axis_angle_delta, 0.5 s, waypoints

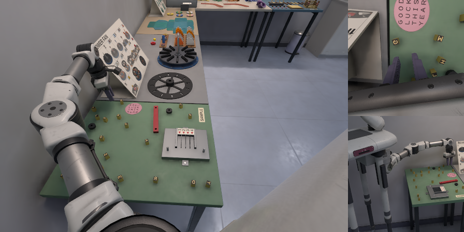R 926 -91 74, -4 -12 -99, -96 28 0, 26. Base. Camera 239 -41 574, 60 -35 -72, -51 -86 0

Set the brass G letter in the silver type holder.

position: 0.8 -1.2 -0.5; rotation: -0.96 0.23 0.19 6.7; gripper: 2.2
base: 0.0 0.0 0.0
